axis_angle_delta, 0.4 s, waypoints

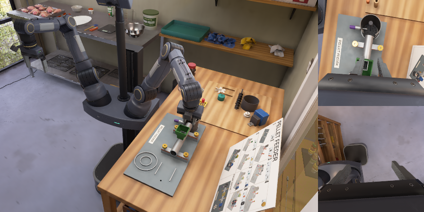R 298 -341 249, 0 0 -100, 0 -100 0, 110. L 272 527 167, -31 0 -95, 0 100 0, 34. Base. Camera 1110 662 910, -74 -26 -62, -37 93 5

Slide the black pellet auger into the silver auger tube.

right position: 0.0 0.0 0.0; rotation: -0.52 -0.85 0.06 0.1
left position: 0.0 0.0 0.0; rotation: 0.00 -1.00 0.08 0.1
base: -0.9 0.0 10.7
